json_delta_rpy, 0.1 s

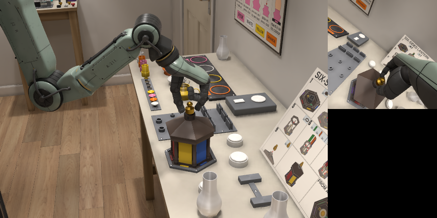R 496 -233 1028, -5 -1 -100, 96 -27 -5, 16, tips 17 33 149, 23 81 150, 8 54 84, -14 49 74. Base. Camera 20 -1108 1556, 36 80 -47, 90 -43 -3

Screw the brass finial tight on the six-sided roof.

{"arm": {"grip": 0.06, "thumb": {"thumb_x": -3.8, "thumb_y": 3.4, "thumb_z": 0.1}, "index": {"index_x": 4.3, "index_y": -3.0, "index_z": 0.1}}}
